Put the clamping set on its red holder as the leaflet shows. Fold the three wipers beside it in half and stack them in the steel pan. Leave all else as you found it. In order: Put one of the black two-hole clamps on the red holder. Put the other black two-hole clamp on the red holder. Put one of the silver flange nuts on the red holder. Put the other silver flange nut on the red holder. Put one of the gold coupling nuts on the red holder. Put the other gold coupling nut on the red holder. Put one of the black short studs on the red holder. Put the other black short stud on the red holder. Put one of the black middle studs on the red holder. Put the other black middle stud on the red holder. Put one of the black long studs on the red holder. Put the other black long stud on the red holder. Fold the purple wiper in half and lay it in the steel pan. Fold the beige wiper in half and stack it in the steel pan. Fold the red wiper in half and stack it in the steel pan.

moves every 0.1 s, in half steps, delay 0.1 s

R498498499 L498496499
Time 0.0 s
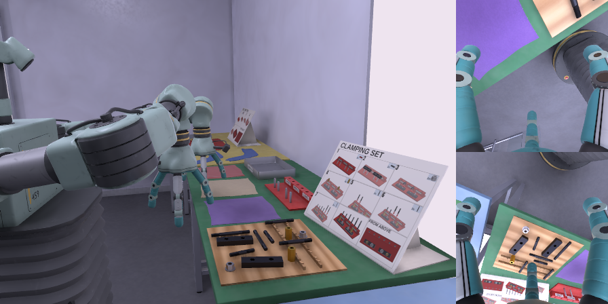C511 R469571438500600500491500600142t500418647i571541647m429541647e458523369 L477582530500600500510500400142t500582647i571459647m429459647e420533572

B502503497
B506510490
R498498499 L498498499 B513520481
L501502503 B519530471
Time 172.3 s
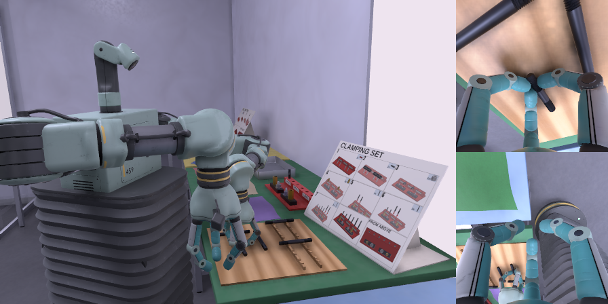C511 R492582395501600500409500541025t500479647i518511647m482510647e426522369 L504621480500600500598500521009t500517632i507493630m491493630e522561548

L499500502i497504498
Lt500495497
hold
hold
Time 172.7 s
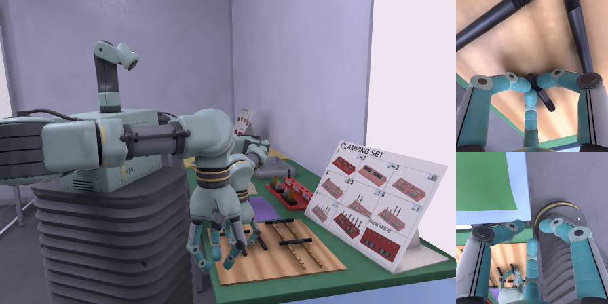C511 R492582395501600500409500541025t500479647i518511647m482510647e426522369 L504621480500600500598499521008t500516632i507493630m492493630e522561548

hold
L498498504
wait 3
L499494502t500492496i494506495m506505495
L499492502t500491495i493507494m507506494
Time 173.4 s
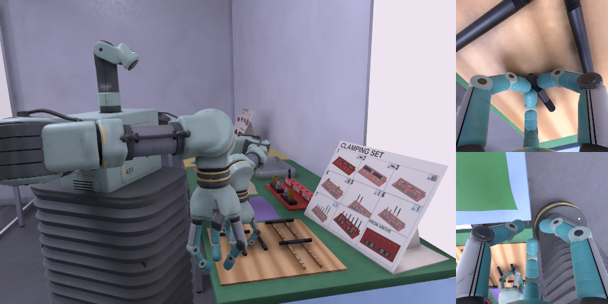C511 R492582395501600500409500541025t500479647i518511647m482510647e426522369 L504621480500600500598500521008t500516632i507493630m492493630e522561548

L499486502t500490495i491508493m508507494
L497484501
L497480501m507507494
L499480502
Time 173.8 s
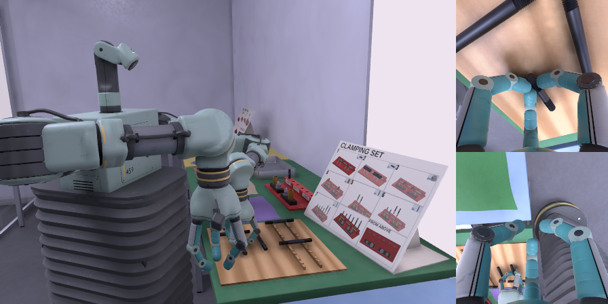C511 R492582395501600500409500541025t500479647i518511647m482510647e426522369 L504619480500600500598500521006t500516632i506493631m493493630e522560547

L499482502
L499486502
hold
hold
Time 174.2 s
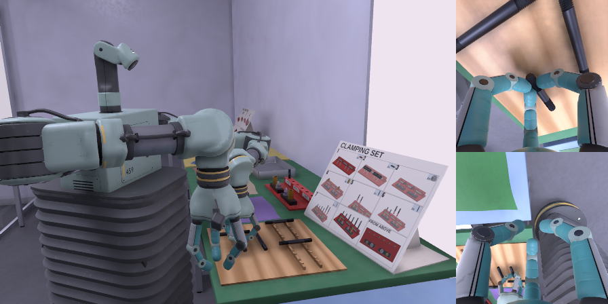C511 R492582395501600500409500541025t500479647i518511647m482510647e426522369 L504617480500600500598500521006t500515632i506493631m493493631e523557547

hold
L498480504
L498462504
L500436504
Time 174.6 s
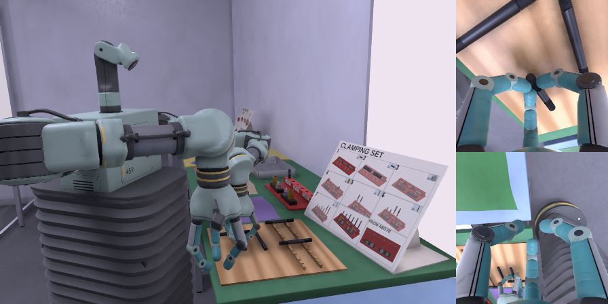C511 R492582395501600500409500541025t500479647i518511647m482510647e426522369 L504615480500600500598500521006t500515632i506493631m493493631e523557547

L501420507
L508414524504502500500
L513422548511506497500
L523446573516512495500e505448539
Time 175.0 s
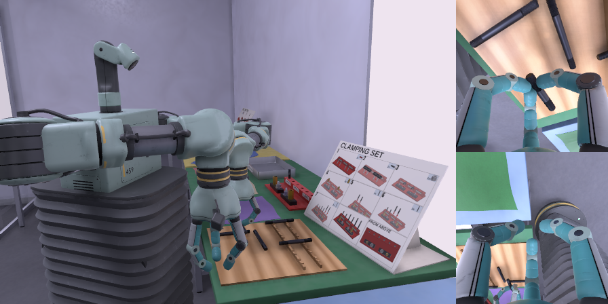C511 R492582395501600500409500541025t500479647i518511647m482510647e426522369 L505604481501600501598499521006t500515632i506493631m493493631e524546548

L529468592520514492500
L533482601522516493500
L534488604523514492500
L536488603524516492500
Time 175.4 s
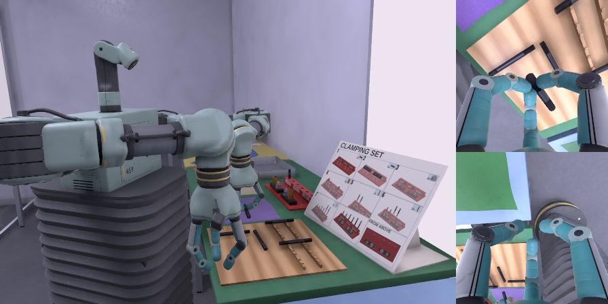C511 R492582395501600500409500541025t500479647i518511647m482510647e426521369 L510597497505599512599493512006t500515632i506493631m493493631e525537556

L537488601524516492500
L540488600524516492500
L541490598523516490500e491490556
L543490599523516490500
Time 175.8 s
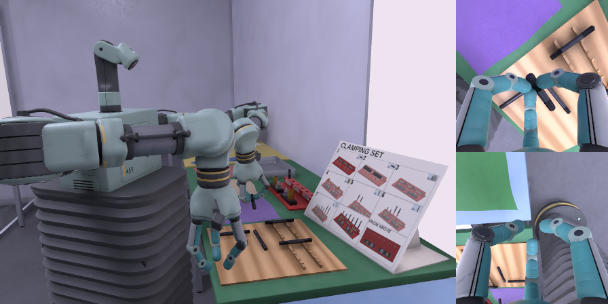C511 R492582395501600500409500541025t500479647i518511647m482510647e426521369 L517595515511596525599488501006t500515632i506493631m493493631e524532567

L544490597525516491500
L546488597525516491500
L547488595525516491500
L549488596523516490500
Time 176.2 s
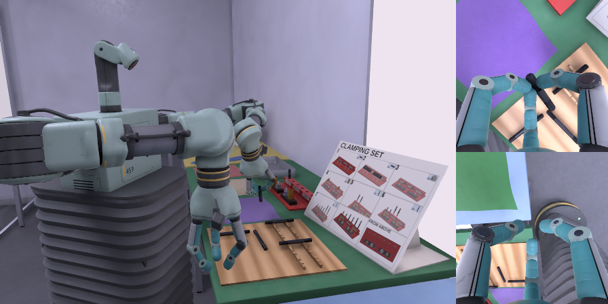C511 R492582395501600500409500541025t500479647i518511647m482510647e426521369 L525594532519591537598483489006t500515632i506493631m493493631e521530577

L550488594525516491500
L550488594525516491500e480496555
L551488592525516491500e478496554
L551488592525516491500e477492553
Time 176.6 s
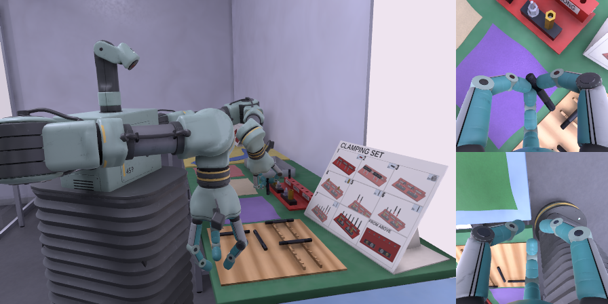C511 R492582395501600500409500541025t500479647i518511647m482510647e426521369 L534592548528583548596481478006t500515632i506493631m493493631e518529588

L550490594525518491500e475502552
L550488594525518491500e473504556
L549488596526518489500e471508555
L549488596526518489500e468520556
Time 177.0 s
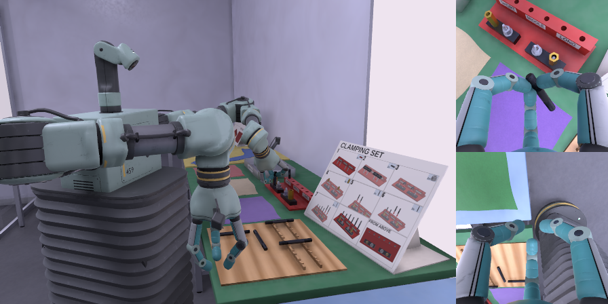C511 R492582395501600500409500541025t500479647i518511647m482510647e426522369 L542591562536575555592480467006t500515632i506493631m493493631e513528598

L546488597528518490500
L544488597528520490500
L544486597531520489500
L542488597532522487500
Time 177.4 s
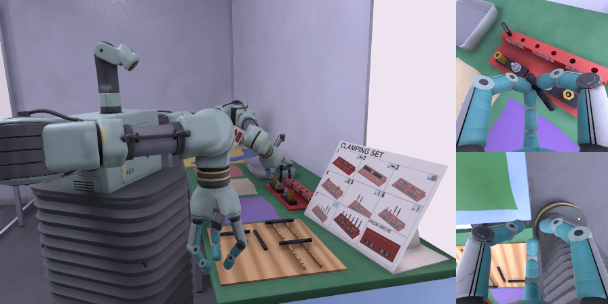C511 R492582395500600500409500541025t500479647i518511647m482510647e426522369 L551589579546564562587482454006t500515632i506493631m493493631e507532609

L541488594532522487500
L540486591532522487500
L540486587532522485500
L542484583534522486500
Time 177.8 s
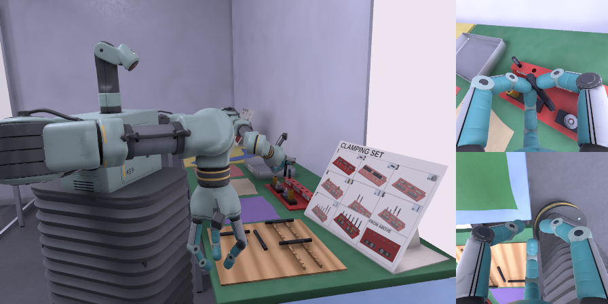C511 R492582396501600500409500541025t500479647i518511647m482510647e426522369 L560586597559546566578487439006t500515632i506493631m493493631e498540620

L545486578534524486500
L549486575533524488500
L549492571531524489500
L539512554523518490500
